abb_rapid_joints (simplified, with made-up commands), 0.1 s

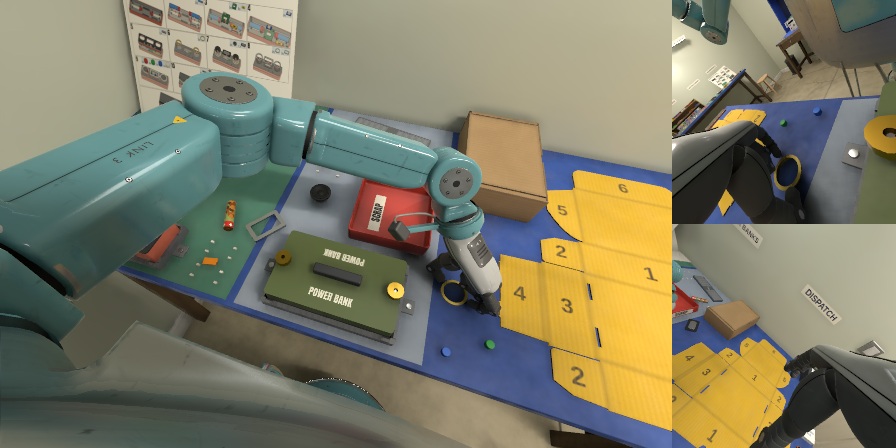R joints -8 74 76 126 94 -111 22, 314 -453 313, 0 0 -100, 100 0 0, 96, tips 15 -12 123, 21 106 124, 4 106 125. L joints 88 2 -101 80 111 -51 -52, 377 -122 -1, -4 1 -100, 49 87 -1, 30, tips 16 -16 107, 16 -78 108, 6 -44 74. Torso joints 252. Base. Head 18 57. Camera 157 22 471, 52 17 -84, 31 -95 0
T_ROB_R: MoveAbsJ [-7.6,74.5,75.6,125.5,94.4,-111.5,22.2], v10, fine, tool0;
T_ROB_R: g_MoveTo 96.0;
T_ROB_R: Set_thumb [15.0,-12.0,123.1];
T_ROB_R: Set_index [21.2,105.6,124.3];
T_ROB_R: Set_middle [4.0,106.3,125.3];
T_ROB_L: MoveAbsJ [88.3,1.9,-101.3,80.3,111.3,-50.9,-52.2], v10, fine, tool0;
T_ROB_L: g_MoveTo 30.1;
T_ROB_L: Set_thumb [15.8,-15.6,107.0];
T_ROB_L: Set_index [16.3,-77.9,107.9];
T_ROB_L: Set_middle [6.1,-43.6,73.9];
Set_torso [252.1];
Set_base [0.0,0.0,0.0];
Set_head [18.1,57.0];

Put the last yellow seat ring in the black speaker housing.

T_ROB_L: g_MoveTo 26.1;
T_ROB_L: Set_thumb [16.8,-20.6,107.0];
T_ROB_L: Set_index [16.3,-73.9,107.9];
T_ROB_L: Set_middle [6.1,-43.6,74.0];
